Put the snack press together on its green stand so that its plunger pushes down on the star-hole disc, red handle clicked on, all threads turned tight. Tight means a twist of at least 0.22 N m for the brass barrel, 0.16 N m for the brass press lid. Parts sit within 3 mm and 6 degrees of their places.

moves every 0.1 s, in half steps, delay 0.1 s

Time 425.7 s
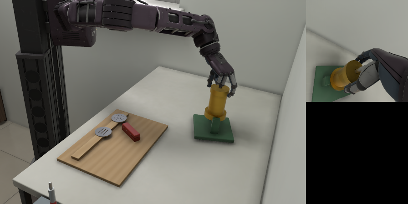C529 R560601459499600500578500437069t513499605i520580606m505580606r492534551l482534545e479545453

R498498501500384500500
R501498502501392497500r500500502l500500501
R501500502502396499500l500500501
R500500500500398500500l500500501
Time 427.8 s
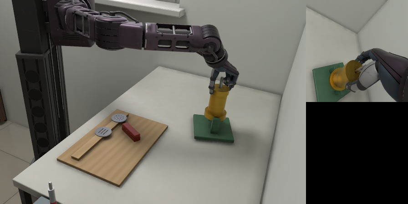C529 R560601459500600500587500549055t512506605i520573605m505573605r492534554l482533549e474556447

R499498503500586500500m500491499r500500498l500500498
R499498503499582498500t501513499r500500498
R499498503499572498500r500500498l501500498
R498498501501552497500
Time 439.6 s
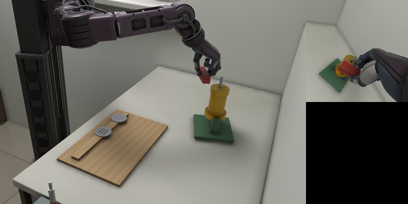C529 R547585456500600509600500502017t512523604i520552606m505553605r491535547l482535543e459551439

R555492513500514500500
R538502509499510498500
R519504505499506498500
hold
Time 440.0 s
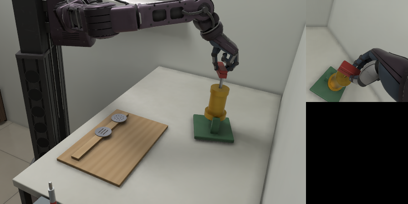C529 R559582458500600509600501492017t512523604i520552606m505553605r491535547l482535543e470548445

R499498503
hold
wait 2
R496498501
R494498502
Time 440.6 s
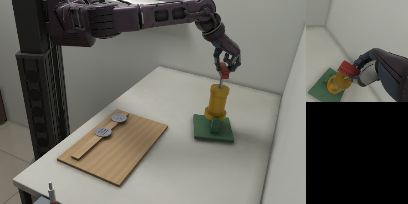C529 R560583459501600509600500491017t512523604i520552606m505553605r491535547l482535543e470548446

hold
hold
hold
R501504502
R503512503
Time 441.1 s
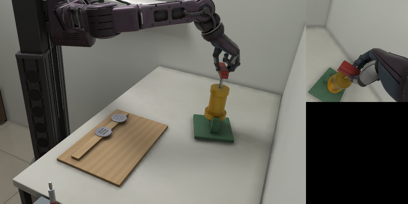C529 R559583459501600509600500491017t512523604i520552606m505553605r491535547l482535543e470548445

R503516503
R501516502
R499512503
R498508501
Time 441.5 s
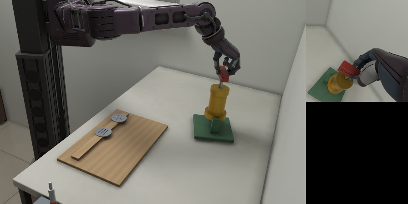C529 R560586459501600509600500491017t512523604i520552606m505553605r491535547l482535543e471549445

R499504503
hold
hold
hold
R496504501t505532485i496481492m500486493r500501500l500500501
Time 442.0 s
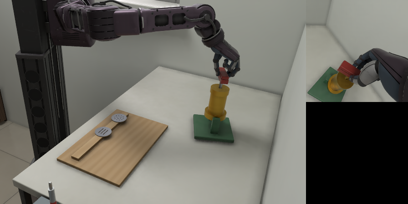C529 R560587459501600509600500491017t512523604i520552606m505553605r491535547l482535543e471549445

R498512501t508543474i495475487m499480489
R498518501t508544473i497474487m499479489
R499518503i498473486
R497520503l500500499
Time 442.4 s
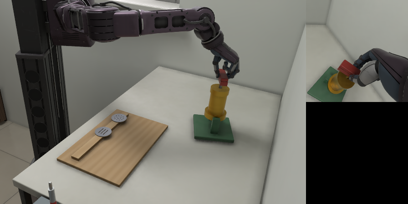C529 R560589459501600509600499491016t513524604i519552606m507552604r491536548l481535543e470550445

R498526501r500500499
R500532500
R500538500t507544472i496474487m498479488
R500542500
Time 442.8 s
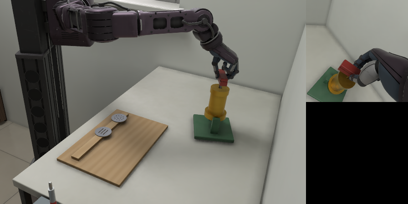C529 R560589459503600509600498491015t513524604i520552605m506552604r491536547l481535542e470551445

R500546500e497504499
Re500502500
hold
hold
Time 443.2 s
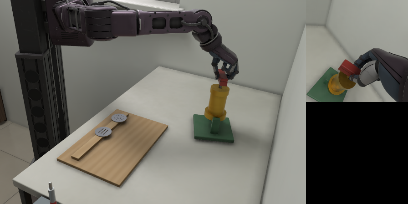C529 R560590459504599509600497491015t513524604i520551605m506552603r491536547l481535542e470550445

R500530500t505536482i497481492m499484493
R500520500t501513496i499493498m499494498
R500512500t500499500i501501500m499501500
R498506501t500497500i501503500m499503500
R499502503t500496500i500505500m500505501
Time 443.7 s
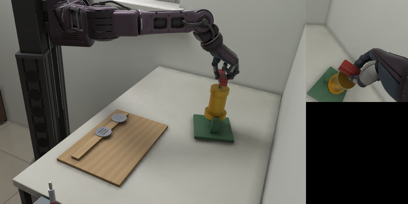C529 R560590459502600509600499491018t513522604i519552605m506552603r491536547l481535542e470550445

R499492503t500485499i500518499m500518501r500499503l501499503
R497474503t500481500i500521500m499522502
R497458499t500486500i500516500m499515501r500498506l501498505
R499432496t500494500l500499502
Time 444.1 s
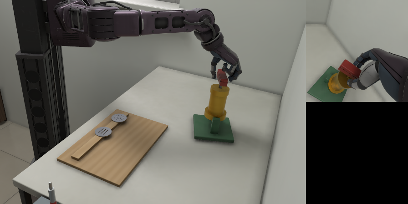C529 R560589459501600509600500491046t513510604i520568605m506568605r491535549l482534545e470549445

R498414494i500501500r500500503
R498406494r500500502l500500501
R496414495r500500502
R497432497t500501500
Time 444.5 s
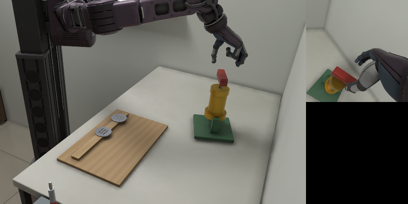C529 R560574457501600509600500491058t512504604i520574605m505574605r491534553l482533547e471545447

R499450498l501500501
R500472500r500500501l501500501
Rl500500501
Rl500500502
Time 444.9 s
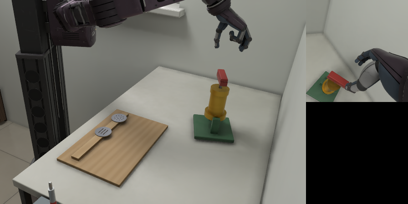C529 R560564456501600509600500491058t512504604i520574605m505574605r492534555l482533548e473541449

hold
hold
hold
hold
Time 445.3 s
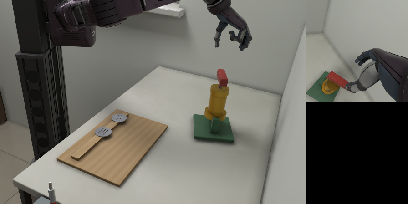C529 R560563456501600509600500491058t512504604i520574605m505574605r492534556l482533550e473541449

hold
hold
hold
hold
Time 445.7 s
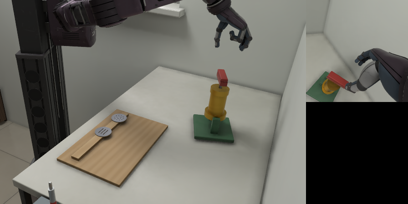C529 R560564456501600509600500491058t512504604i520574605m505574605r492534556l482533550e473541449

done
